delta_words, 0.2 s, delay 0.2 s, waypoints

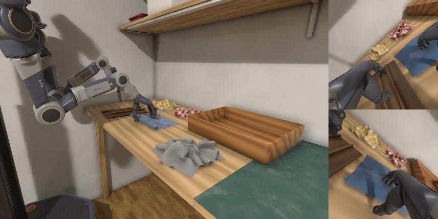R -106 285 876, 2 100 2, 83 -3 55, 75, tips 15 1 125, 21 92 125, 4 90 124, -13 93 122, -27 94 107. L -227 217 1029, 0 100 -1, -85 0 -52, 49, tips 15 -15 124, 23 -79 126, 6 -79 125, -10 -40 66, -21 -39 60. Base. Camera 1070, 0 27 96, 100 -1 0

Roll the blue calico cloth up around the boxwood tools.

R left 2 down 8 near 2 tipnear 1 tipleft 1 open 3t500500500i500500500m501507503r500499500l500500500 L right 1 tipaway 0 close 1t500500500i500500500m500500500r500500499l500500500 B500500500
